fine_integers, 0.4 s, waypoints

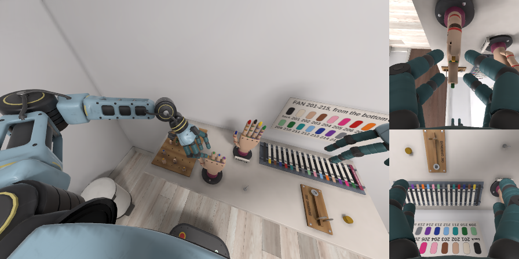R 419 -329 316, 0 0 -100, 0 100 0, 112, tips 19 -66 131, 19 66 131, -19 66 131, -19 -66 131. L 399 86 175, -1 -60 -80, 100 1 -2, 25, tips 18 21 131, 19 -21 131, -19 -21 131, -19 21 131. Base. Camera 127 25 617, 63 22 -75, 33 -94 0
41918,-32869,31639,2,-31396,21,11170,1857,-6587,13115,1857,6571,13121,-1857,6570,13121,-1857,-6572,13121,39880,8626,17542,18451,18658,-6343,2549,1827,2088,13080,1857,-2081,13100,-1857,-2080,13106,-1857,2118,13103,0,0,0

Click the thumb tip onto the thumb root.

41930,-32881,31613,2,-31395,5,11170,1857,-6583,13117,1857,6567,13123,-1857,6567,13123,-1857,-6567,13123,39632,8660,15527,19433,17728,-5755,2554,1826,2110,13085,1857,-2111,13060,-1857,-2141,13107,-1857,2135,13100,-7,-2,-1
